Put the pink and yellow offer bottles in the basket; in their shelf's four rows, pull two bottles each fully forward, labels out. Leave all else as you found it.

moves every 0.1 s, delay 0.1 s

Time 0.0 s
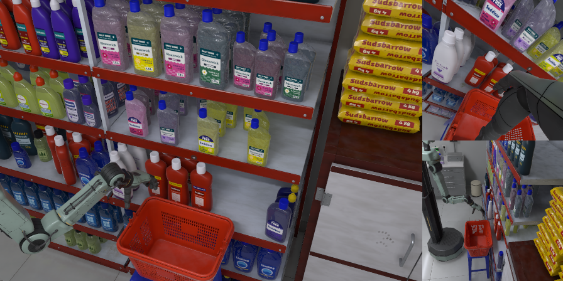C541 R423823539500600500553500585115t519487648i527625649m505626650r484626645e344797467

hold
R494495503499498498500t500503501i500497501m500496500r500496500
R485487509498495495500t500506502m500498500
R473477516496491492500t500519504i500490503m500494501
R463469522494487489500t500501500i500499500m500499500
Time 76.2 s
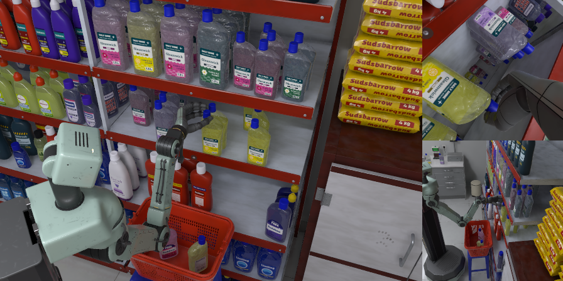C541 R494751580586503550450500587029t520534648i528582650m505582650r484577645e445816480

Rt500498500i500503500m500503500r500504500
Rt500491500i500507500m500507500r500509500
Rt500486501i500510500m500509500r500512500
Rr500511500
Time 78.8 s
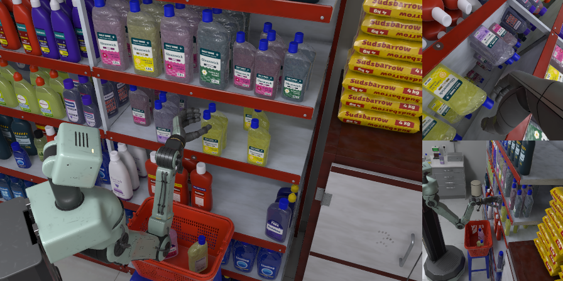C541 R491751566581504559441500581052t520521649i527592650m505592650r484592646e448820473

R540497485499494500500
R546497490500494500500
R549499494501495500500
R548500497501495500500
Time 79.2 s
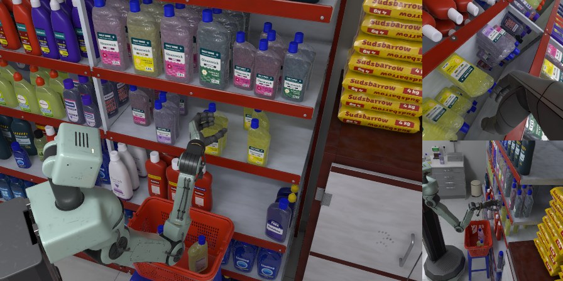C541 R507750559575505566434500575052t520521649i527592650m505592650r484592646e462819468

R545501499500495499500
R536501500500497499500
R525501500500498500500
R512500500
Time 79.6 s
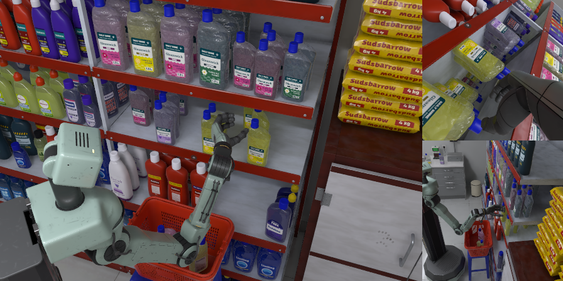C541 R527750559570504571429500570052t520521649i527592650m505592650r484592646e474814465

hold
hold
hold
hold
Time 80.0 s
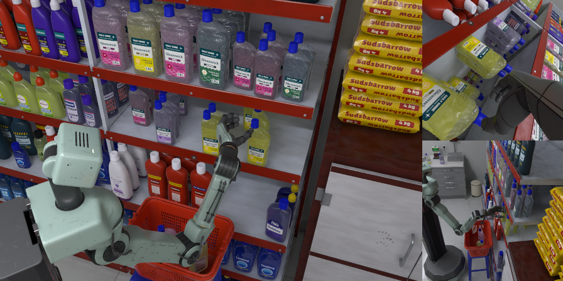C541 R530750559570504572428500570052t520521649i527592650m505592650r484592646e476813464

R508501500500498500500
R517502502500496500500
R523503505501495500500
R523502508501495500500t500503500i500498500m500498500r500498500
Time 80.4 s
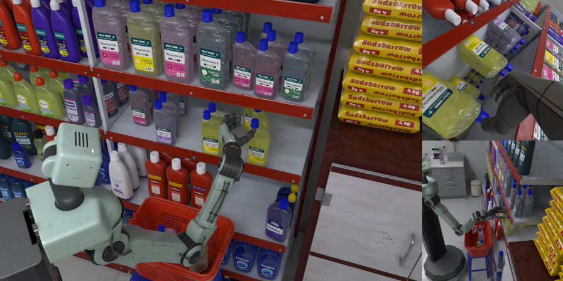C541 R533751559568504574426500568052t520521649i527592650m505592650r484592646e478812464

R519502509500497500500t500506500i500495500m500495500r500495500
R512500510i500495500m500495500r500495500
R505500506t500504499i500498500m500499500r500496500
Rt501514497i500492499m500496499
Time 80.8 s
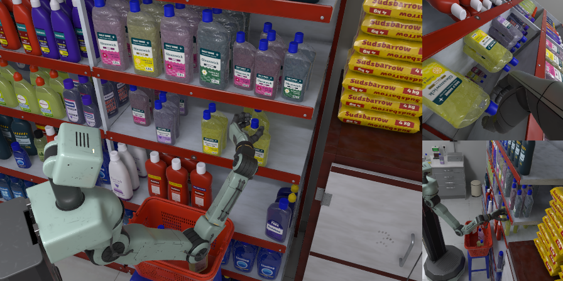C541 R541751564564503577423500564043t520525649i527588650m505588650r484588646e483808464

Rt500503500i500498500m500499500
Rt500510498i500494499m500496499r500495500
Rt499494501i500500501m500498500r500497500
Ri500496500m500495500r500494500
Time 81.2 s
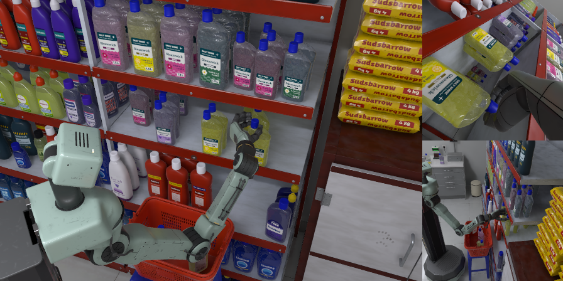C541 R542751564564503577423500564033t520533648i527583650m505585650r484586646e483807465

Ri500501500m500493500r500495500
Rt500499500i500498499m500497500r500495500
Rt501515497i500491498m500499499
Rt503529492i500483496m500496498
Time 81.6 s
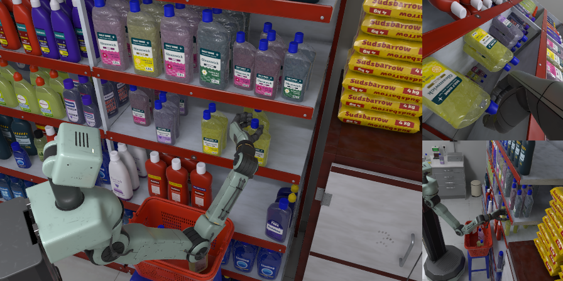C541 R542751564564503577423500564034t519528648i527582650m505580650r484579646e483807465

Rt504535488i500480494m500493497
Ri499480493m500492497
Rt503531489i499477493m501490497r500497500
R500497500t503531488
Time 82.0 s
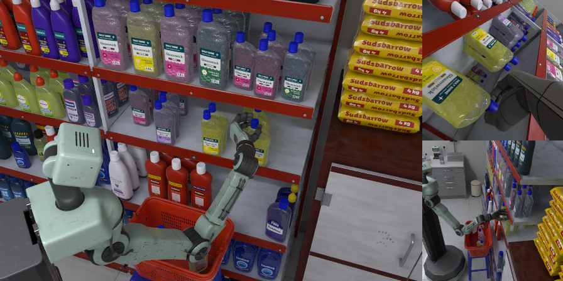C541 R542751564564503577423500564025t520536647i528580650m505580649r484578646e483807465

R500491500
R499489500i499477492
R499492499
R499495499
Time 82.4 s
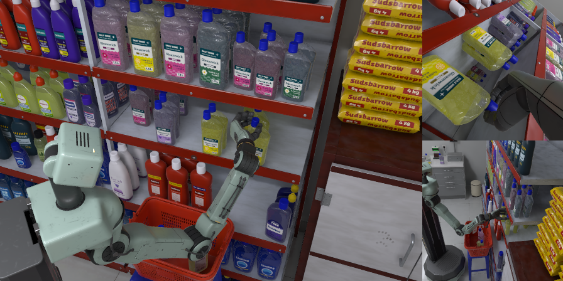C541 R542749564564504577423500564025t522536647i528581650m506579649r484575645e484806465

hold
hold
hold
R499498499
